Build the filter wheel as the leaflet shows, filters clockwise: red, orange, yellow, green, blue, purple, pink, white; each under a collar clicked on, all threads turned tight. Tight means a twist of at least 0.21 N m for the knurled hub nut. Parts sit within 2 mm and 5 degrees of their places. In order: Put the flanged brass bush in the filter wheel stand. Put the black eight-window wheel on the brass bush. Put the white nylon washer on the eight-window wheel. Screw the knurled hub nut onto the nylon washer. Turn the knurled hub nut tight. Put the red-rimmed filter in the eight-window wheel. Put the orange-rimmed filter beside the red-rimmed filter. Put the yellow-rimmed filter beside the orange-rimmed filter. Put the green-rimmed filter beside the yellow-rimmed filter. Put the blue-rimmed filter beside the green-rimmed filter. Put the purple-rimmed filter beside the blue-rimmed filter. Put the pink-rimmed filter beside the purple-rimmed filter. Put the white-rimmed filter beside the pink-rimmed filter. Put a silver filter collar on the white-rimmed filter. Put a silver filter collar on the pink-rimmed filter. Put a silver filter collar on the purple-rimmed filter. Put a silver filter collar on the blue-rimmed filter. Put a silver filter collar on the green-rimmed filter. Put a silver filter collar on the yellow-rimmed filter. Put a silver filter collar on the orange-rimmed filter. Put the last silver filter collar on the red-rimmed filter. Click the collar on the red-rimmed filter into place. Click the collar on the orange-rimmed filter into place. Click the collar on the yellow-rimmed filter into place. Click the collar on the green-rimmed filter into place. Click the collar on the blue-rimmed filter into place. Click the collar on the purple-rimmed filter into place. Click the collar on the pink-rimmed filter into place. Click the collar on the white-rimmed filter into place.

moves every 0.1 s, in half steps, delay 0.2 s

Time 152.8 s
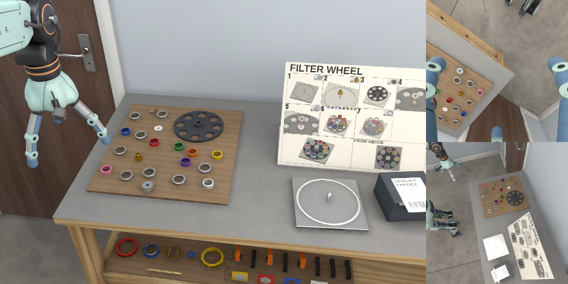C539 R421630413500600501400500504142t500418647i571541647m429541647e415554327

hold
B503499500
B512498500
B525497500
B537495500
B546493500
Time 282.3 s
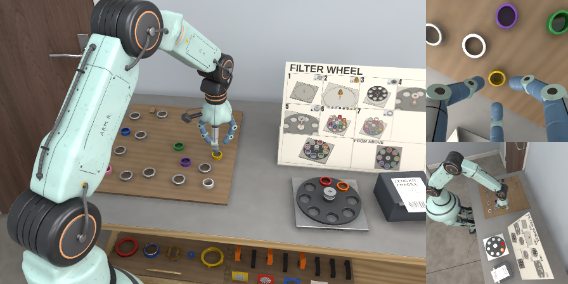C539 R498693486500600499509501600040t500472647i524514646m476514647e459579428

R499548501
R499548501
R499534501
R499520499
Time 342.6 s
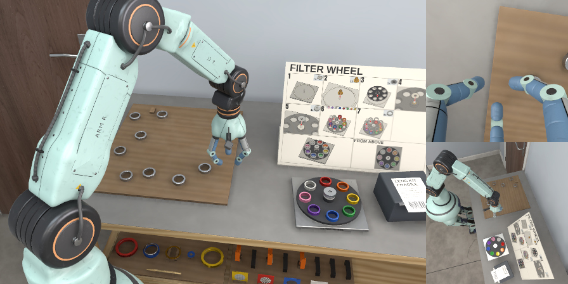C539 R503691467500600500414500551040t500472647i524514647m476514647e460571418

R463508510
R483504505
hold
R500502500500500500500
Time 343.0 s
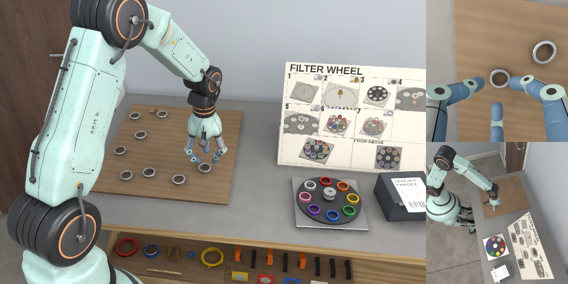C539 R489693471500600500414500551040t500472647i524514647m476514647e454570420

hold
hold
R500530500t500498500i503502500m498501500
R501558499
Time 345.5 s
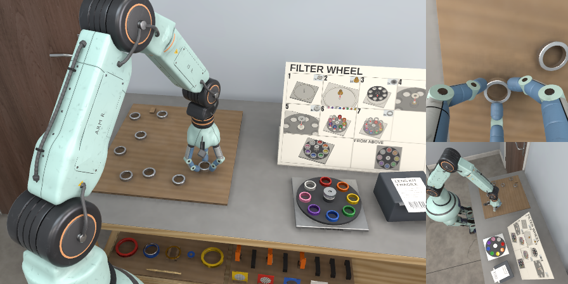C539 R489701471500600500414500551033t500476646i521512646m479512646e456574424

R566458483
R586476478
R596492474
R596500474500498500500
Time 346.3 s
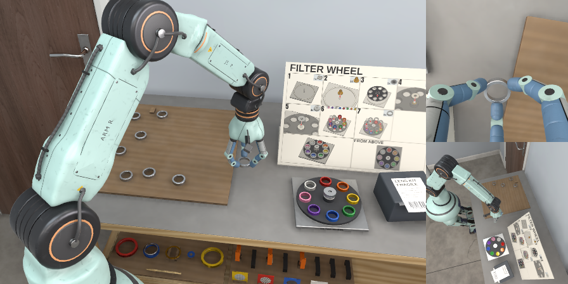C539 R520691462499600500414499550033t500476646i521512646m479512646e467574417

R596500474
R596500474
R596502474499498499500
R586502478
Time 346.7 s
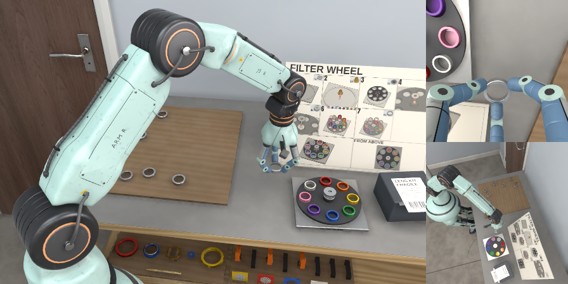C539 R541690456499600500414499550033t500476646i521512646m479512646e478581415

R573500481501498499500
R551500485
R534500490
R517500495
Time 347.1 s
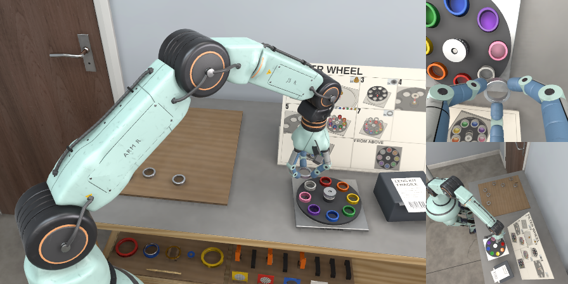C539 R558691451499600500413499549033t500476646i521512646m479512646e489589413

hold
hold
hold
R501514501
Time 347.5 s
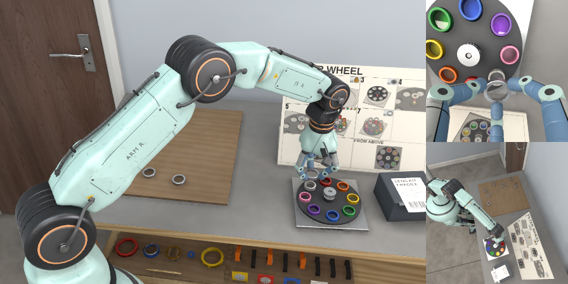C539 R562691450500600500413500549033t500476646i521512646m479512646e492592412

R503528500
R503540500
R500542500
R500532500
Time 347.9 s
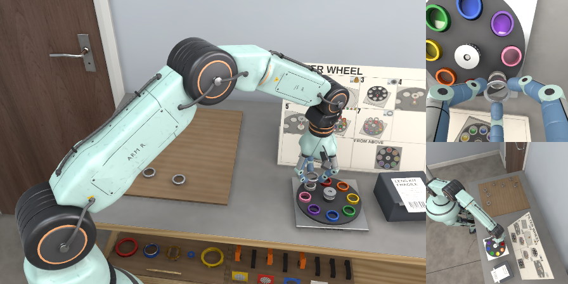C539 R562695450500600500413500549033t500476646i521512646m479512646e493593413

R500520500
R500510500
hold
hold
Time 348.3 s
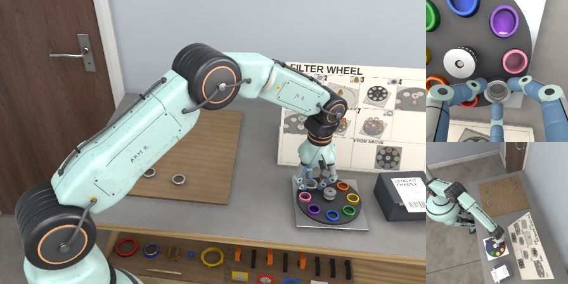C539 R562701450500600500413500549032t500476646i521512646m479512646e494597414

Rt500505498i493496497m506496498
Rt500501500i500500501m501500500
Rt500498500i502501500m498501500
Rt500496500i504502500m497502500
Rm497502500
Rt500497500
Rm499500500
hold
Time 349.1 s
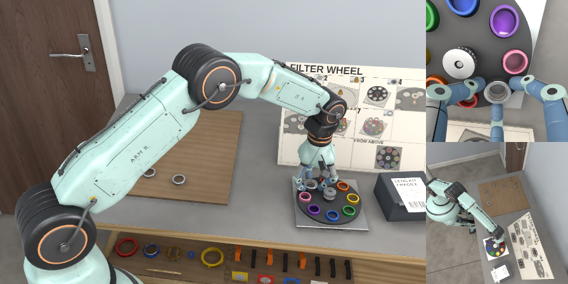C539 R562701450500600500413500549040t500473646i524514646m476514646e494597414

R500492500
R500478500
R494462500t500499500
R484454501m499501500
R460460504t500499500i501501500
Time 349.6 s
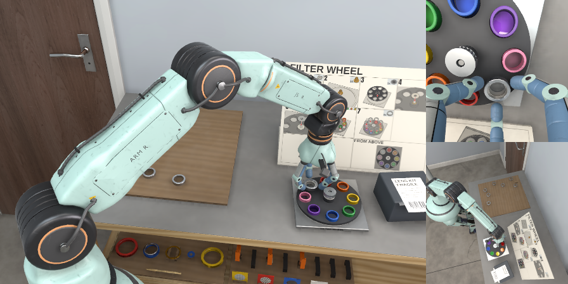C539 R562699450500600500413500549042t500471646i526515646m475514646e494596413

R428478507
R405492509
R399498509
R399498509
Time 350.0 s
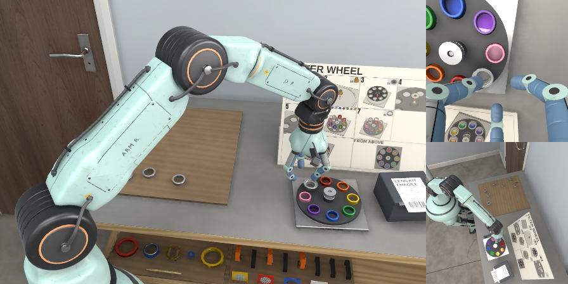C539 R553691451500600500413500549044t500470646i526515646m474515646e487586413

R399500509
R399500509
R399500509
R399500509
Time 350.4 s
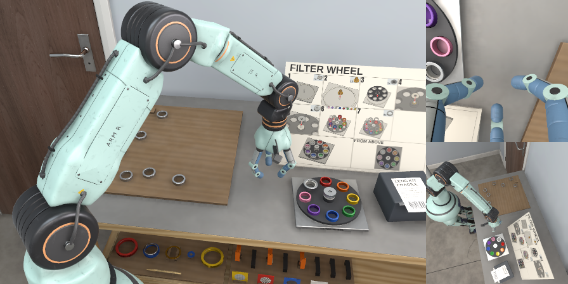C539 R531691453501600500413500549044t500470646i526515646m474515646e474576413

R399500509
R399500509
R399500509499498501500
R399500509
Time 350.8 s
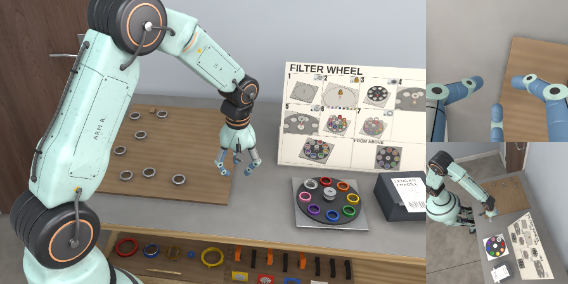C539 R509691456501600500413500549044t500470646i527515646m474515646e461568413

R398502510
R406506508
R421510506
R438512506
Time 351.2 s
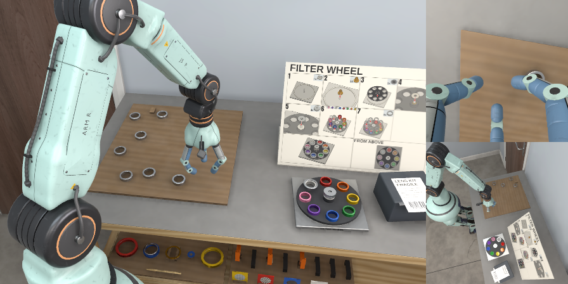C539 R486691458501600500412501548044t500470646i527515646m474515646e450564412

R455510504
R473506503
R490502501
hold
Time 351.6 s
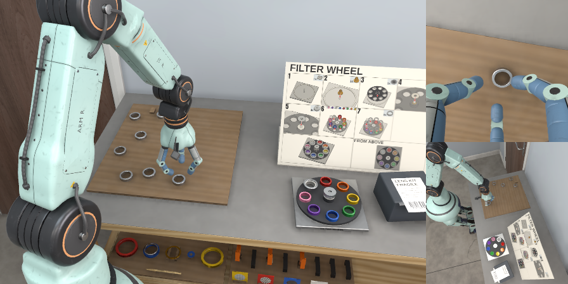C539 R472693459500600500412501548044t500470646i527515646m474515646e445563412

R500500500
hold
R500516500
R500544500
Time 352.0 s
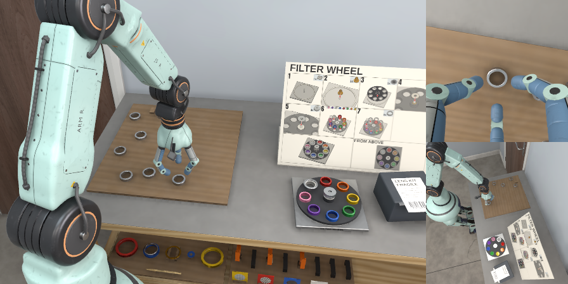C539 R471693460500600500412500548044t500470646i527515646m474515646e444563412

R500556500
R500544500
R500524500
R500510500
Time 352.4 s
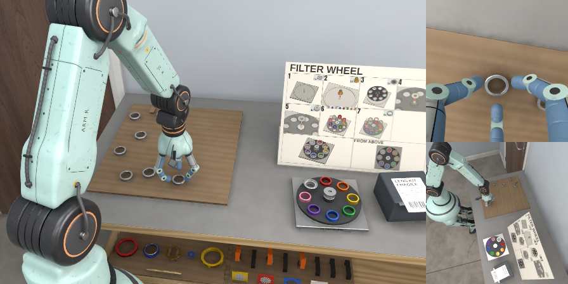C539 R470701460500600500412500548045t500470646i527515646m474515646e447566417

hold
Rt500499500m499500501
hold
Rt500504501i496498501m503498501
Rt500504500i496498500
Rt500505500m504498500
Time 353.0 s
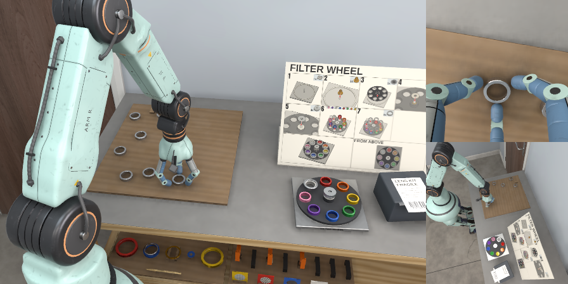C539 R470704460500600500412500548045t500470646i527515646m474515646e448568419

Rt500506500i495497500m505497500
hold
Rt500505500i496497500
Rt500503498i496497498m504498498
